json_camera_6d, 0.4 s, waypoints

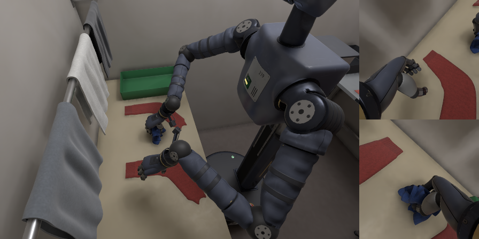R -133 78 1003, 0 65 76, -98 14 -13, 13, tips 15 23 125, 22 51 126, 6 51 127, -13 49 123, -28 88 110. L -102 210 768, 0 64 77, 100 6 -4, 52, tips 15 -13 124, 21 -80 125, 4 -80 125, -13 -81 122, -27 -82 109. Base. Camera 1636, 0 -65 -76
{"right": {"position": [-0.133, 0.078, 1.003], "rotation": [0.194, 0.745, -0.638, -0.981, 0.145, -0.130], "gripper": 0.013, "thumb": [0.015, 0.023, 0.125], "index": [0.022, 0.051, 0.126], "middle": [0.006, 0.051, 0.127], "ring": [-0.013, 0.049, 0.123], "little": [-0.028, 0.088, 0.110]}, "left": {"position": [-0.102, 0.210, 0.768], "rotation": [0.071, -0.763, 0.643, 0.997, 0.057, -0.042], "gripper": 0.052, "thumb": [0.015, -0.013, 0.124], "index": [0.021, -0.080, 0.125], "middle": [0.004, -0.080, 0.125], "ring": [-0.013, -0.081, 0.122], "little": [-0.027, -0.082, 0.109]}, "base": [0.000, 0.000, 0.000]}

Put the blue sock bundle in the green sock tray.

{"right": {"position": [-0.133, 0.061, 0.986], "rotation": [0.194, 0.745, -0.639, -0.981, 0.146, -0.128], "gripper": 0.000, "thumb": [0.019, 0.064, 0.108], "index": [0.019, 0.030, 0.115], "middle": [0.005, 0.037, 0.119], "ring": [-0.013, 0.048, 0.121], "little": [-0.027, 0.089, 0.110]}, "left": {"position": [-0.103, 0.210, 0.768], "rotation": [0.071, -0.763, 0.643, 0.997, 0.057, -0.042], "gripper": 0.052, "thumb": [0.015, -0.014, 0.124], "index": [0.021, -0.081, 0.125], "middle": [0.004, -0.080, 0.125], "ring": [-0.013, -0.081, 0.122], "little": [-0.027, -0.082, 0.109]}, "base": [0.000, 0.000, 0.000]}
